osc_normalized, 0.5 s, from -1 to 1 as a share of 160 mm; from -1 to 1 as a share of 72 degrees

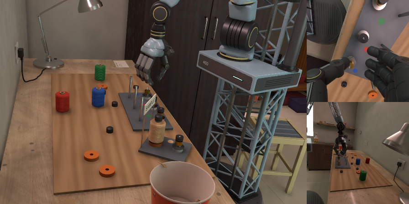R 439 -85 146, 1 0 -100, 100 8 1, 34, tips 0 -30 176, 30 28 178, 0 27 178, -30 28 178. Camera 1171 1010 623, -52 -75 -41, -85 52 11

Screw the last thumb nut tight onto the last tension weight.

[-0.102, -0.525, 0.057, 0.002, 0.003, 0.270, 0.55, 0.000, 0.000, 0.000, 0.000, 0.000, 0.000, 0.000, 0.000, 0.000, 0.000, 0.000, 0.000]
